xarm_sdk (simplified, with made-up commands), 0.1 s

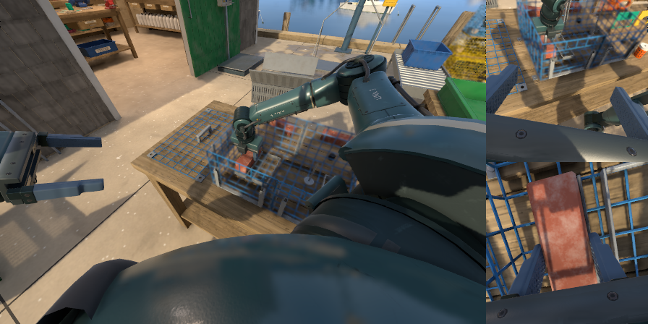R 462 -370 70, 9 -22 -97, -92 -39 0, 50. L 425 39 340, -11 -89 -44, -99 13 -2, 110. Base. Head -38 48. Camera 92 -49 569, 53 -41 -74, -62 -79 0
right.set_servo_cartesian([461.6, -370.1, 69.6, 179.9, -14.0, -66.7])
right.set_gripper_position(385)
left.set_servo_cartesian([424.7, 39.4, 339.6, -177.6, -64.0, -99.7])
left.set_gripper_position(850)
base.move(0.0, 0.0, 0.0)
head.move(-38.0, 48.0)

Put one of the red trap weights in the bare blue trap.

right.set_servo_cartesian([461.2, -368.2, 64.5, 179.8, -16.9, -66.7])
right.set_gripper_position(309)
left.set_servo_cartesian([424.3, 39.7, 339.8, -177.5, -64.0, -99.8])
